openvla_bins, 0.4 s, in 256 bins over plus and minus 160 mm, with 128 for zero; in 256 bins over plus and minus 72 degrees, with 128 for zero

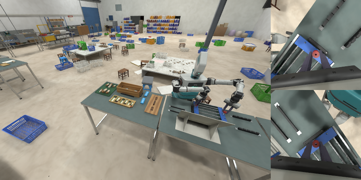R 770 188 1268, -2 74 67, 93 -23 29, 30. L 1051 257 1171, 1 80 60, 42 54 -73, 31. Base. Camera 1007, -1 -80 -59

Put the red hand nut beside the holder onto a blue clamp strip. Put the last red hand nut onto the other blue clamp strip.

128 130 129 128 128 128 40 128 130 129 128 128 128 40 128 128 128
